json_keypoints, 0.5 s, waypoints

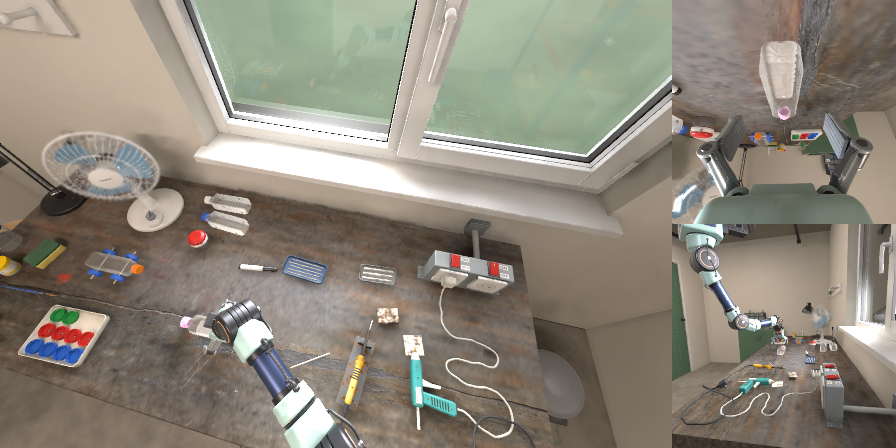R 555 160 95, 39 40 -83, -72 70 0, 96. Base. Camera 258 -38 846, 45 -30 -84, -55 -84 0
{"arm": {"points": [508.0, 111.5, 194.7, 596.6, 119.5, 95.5, 513.4, 200.3, 95.4]}, "base": [0.0, 0.0, 0.000]}

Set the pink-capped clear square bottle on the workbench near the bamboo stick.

{"arm": {"points": [538.8, 140.5, 131.5, 618.2, 156.4, 32.0, 554.0, 220.3, 32.2]}, "base": [0.0, -0.1, 0.000]}
